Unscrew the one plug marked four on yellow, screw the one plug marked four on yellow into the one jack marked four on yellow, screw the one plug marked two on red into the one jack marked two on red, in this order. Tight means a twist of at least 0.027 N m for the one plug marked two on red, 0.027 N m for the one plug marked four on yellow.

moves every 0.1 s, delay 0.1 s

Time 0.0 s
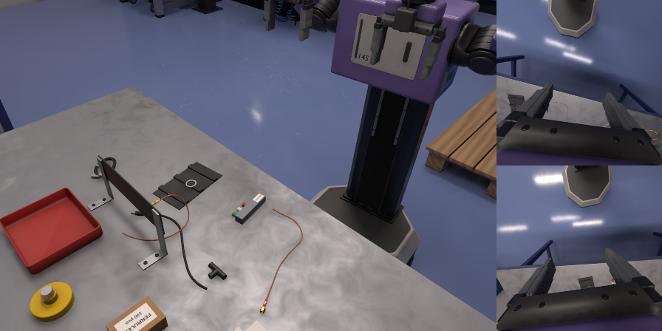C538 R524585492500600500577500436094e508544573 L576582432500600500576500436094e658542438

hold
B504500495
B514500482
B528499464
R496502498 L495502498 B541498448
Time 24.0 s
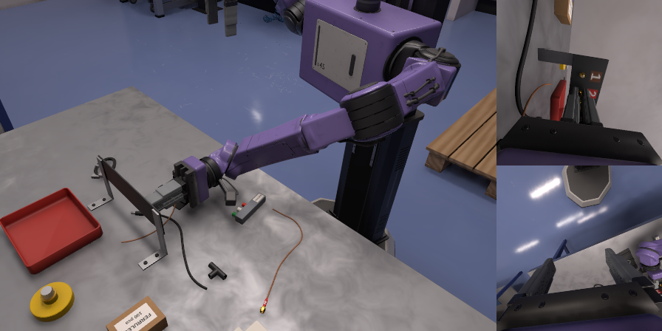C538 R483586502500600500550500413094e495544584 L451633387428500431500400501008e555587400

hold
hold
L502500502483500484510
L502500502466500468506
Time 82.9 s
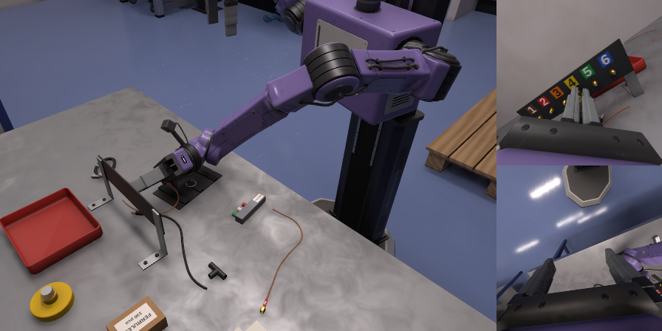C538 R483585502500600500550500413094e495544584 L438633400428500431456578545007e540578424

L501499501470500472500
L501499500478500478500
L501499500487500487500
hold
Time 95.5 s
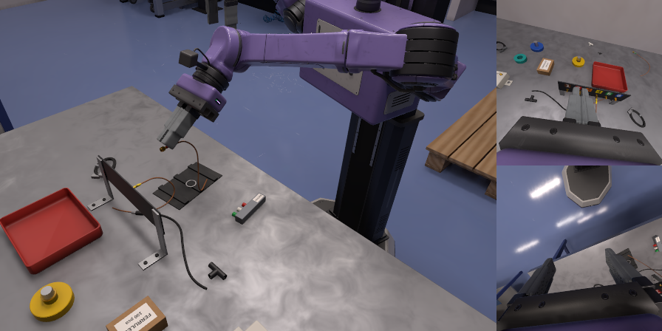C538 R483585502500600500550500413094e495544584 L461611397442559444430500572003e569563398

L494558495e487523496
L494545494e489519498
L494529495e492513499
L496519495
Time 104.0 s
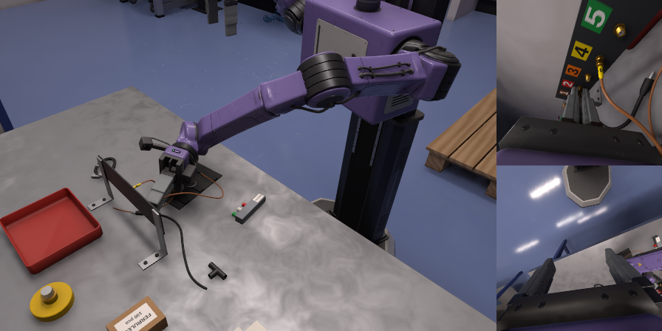C538 R483585502500600500550500413094e495544584 L452633388472502404497600503007e537586427

hold
L501500499499500499500
hold
hold
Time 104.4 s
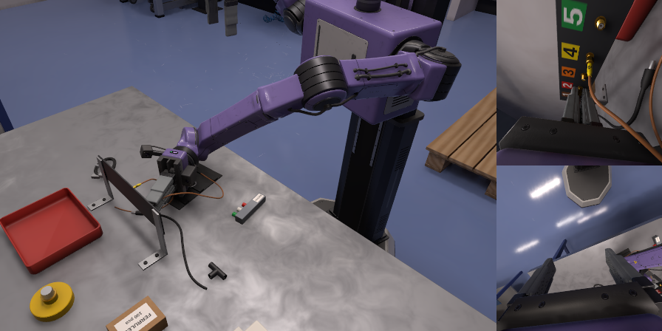C538 R483585502500600500550500413094e495544584 L452633387472500404500600500007e536587427

L500500499500500500510
L500500500500500500507
hold
hold
L500500500503500503500
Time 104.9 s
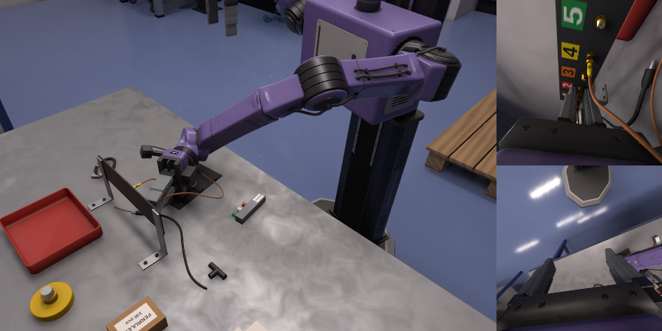C538 R483585502500600500550500413094e495544584 L452633387472500404500600500014e536587427

L500501500517500516500
L500501499533500531500e514476478
L500501500547500544500
L500501501553500550500e532469455
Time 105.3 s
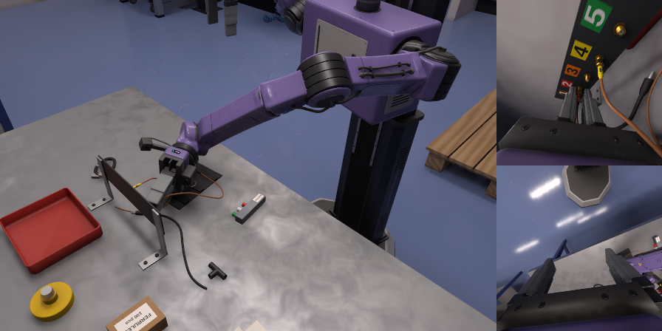C538 R483585502500600500550500413094e495544584 L452634387469518407475593526014e539581422

L499501502556500552500
L498501503557500552500e545483446
L498500503557500552500
L498499503557500552500e553505445
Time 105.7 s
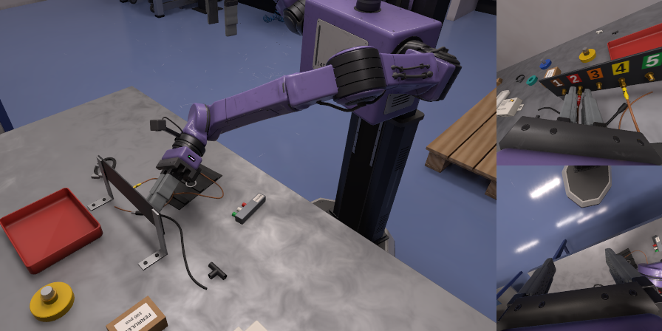C538 R483585502500600500550500413094e495544584 L451635388446548430433526569014e552574407

L498498503557500552500
L499498502554501549485e554530452
L500498501539501536500
L500499501523501521500
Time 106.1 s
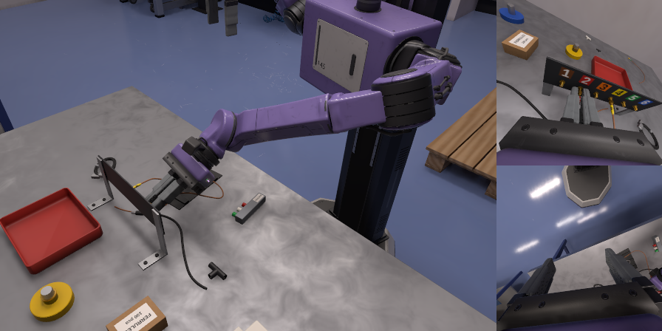C538 R483585501500600500550500413094e495544584 L451634388424546455437460566007e569580392

hold
L501500501500500500500
L501501500483500485500
L501501499466500469500e466474528
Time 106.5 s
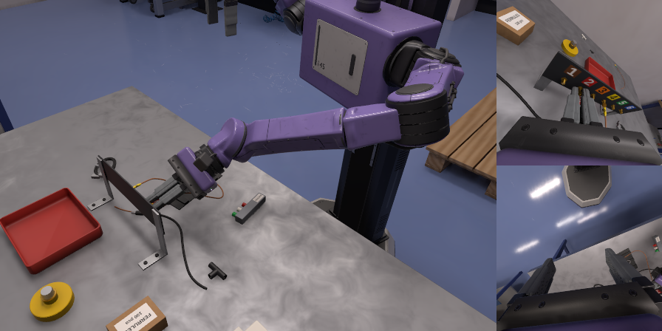C538 R483585502500600500550500413094e495544584 L451634388424546455437459566007e570581391

L502501499452500456500
L502501498446501450500e447479550
L502500498444501448500e447491554
L502499498444501447500
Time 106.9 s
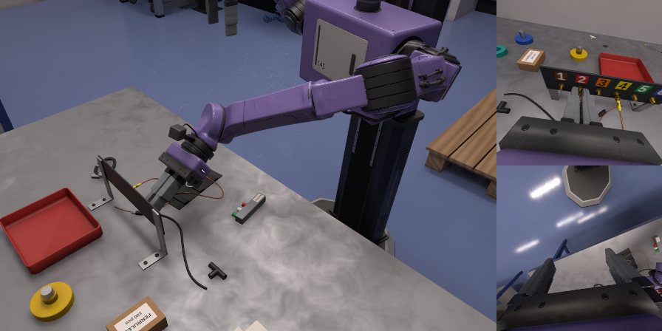C538 R483586502500600500550500413094e495544584 L451634388446548430432525569007e555573405

L502499498444501446500e453516554
L502498498444501446500
L501498498444500446500e467533546
L501497499447500449500
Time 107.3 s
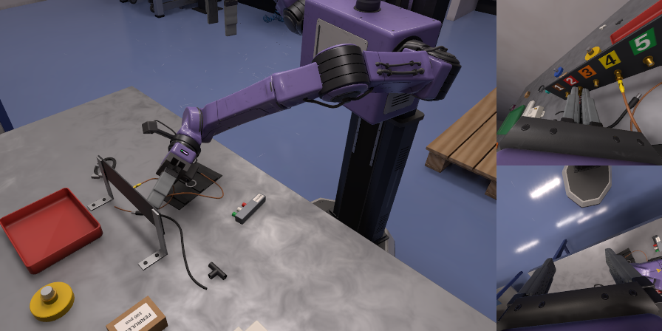C538 R483585502500600500550500413094e495544584 L452634388468523408468589533007e540579421

L501498500461500463500
L500498500477500478500
hold
hold
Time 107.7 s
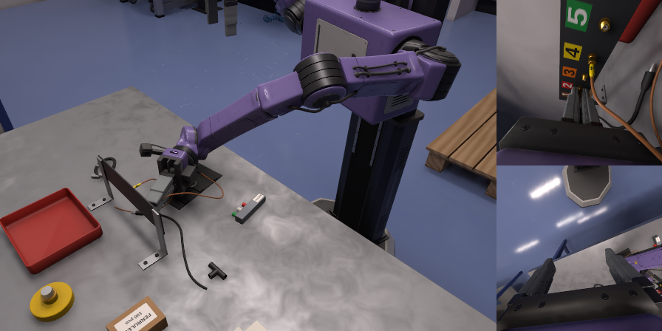C538 R483585502500600500550500413094e495544584 L452633387472500404499600501007e536586428

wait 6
L500499499
hold
hold
L500499499500500500510
L500499499500500500507
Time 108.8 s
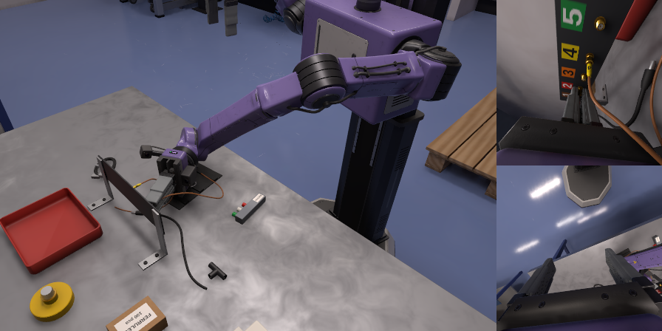C538 R483585502500600500550500413094e495544584 L452633387472500404500600500007e536586428

hold
hold
L500501501503500503500
L500501500517500516500e507489488
L500502500534500531500
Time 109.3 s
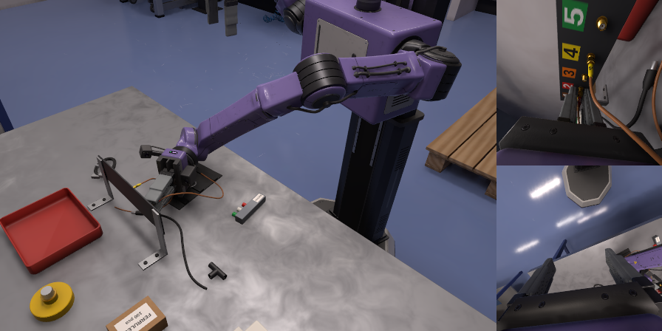C538 R483585502500600500550500413094e495544584 L452633387472501404499600501014e536585428

L500502500547500544500e523469464
L500502501553500550500
L499501502556500552500e539473449
L498500503556500552500
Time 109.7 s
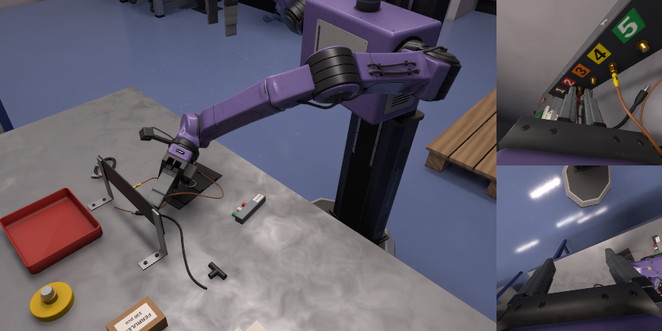C538 R483585502500600500550500413094e495544584 L452634387464531412457578545014e545576416

L498500503557500552500e550492444
L498500504557500552500
L498499503557501553500e556519445
L499499503554501550485
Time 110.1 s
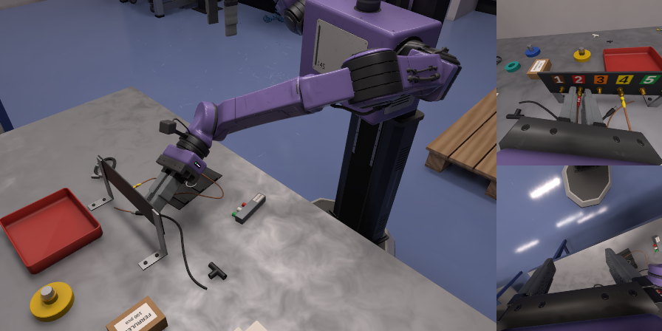C538 R483585502500600500550500413094e495544584 L451634388440550437431506572014e560575399

L500499502540501536500
L500499501523501521500
hold
L500500501500500500500
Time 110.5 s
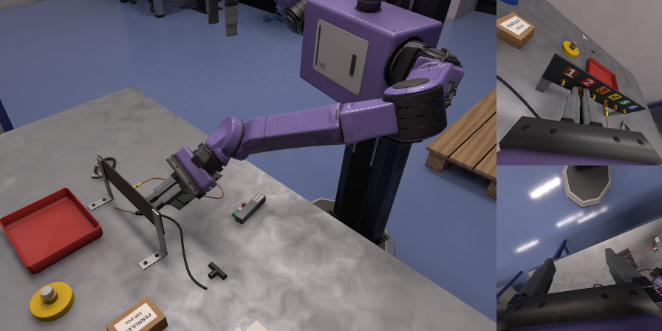C538 R483585501500600500550500413094e495544584 L451634388421544458440451563007e571581391

L500500500483500485500e484486513
L501501500466500469500e467476528
L502501499452500456500
L502501499446501450500e448480550
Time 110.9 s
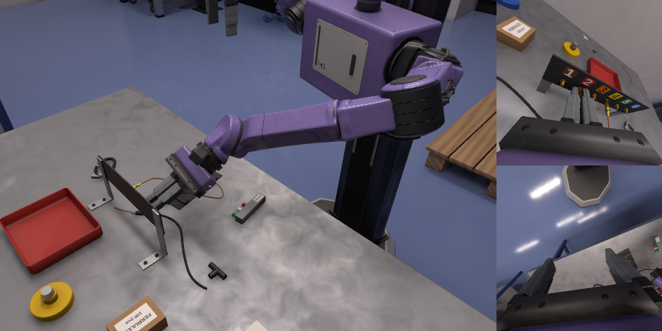C538 R483585502499600500550500413094e495544584 L451634388429548449433475569007e563575397

L502500498444501447500
L502499498444501447500e449505555
L502499498444501446500
L502498498444501446500e458528551
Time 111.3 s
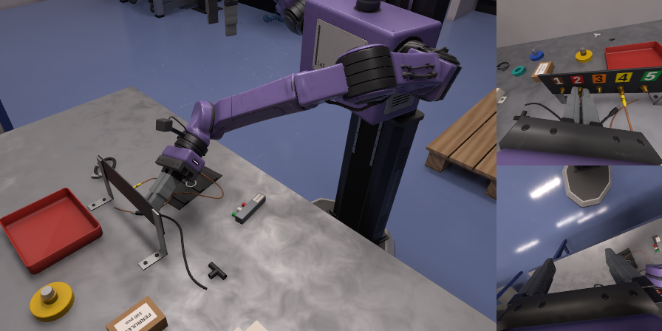C538 R483585502499600500550500413094e495544584 L451634388456542420441553560007e546574414

L502498499444501446500
L501497499447501449500e474536538
L501498500461500462500
L501498500477500478500
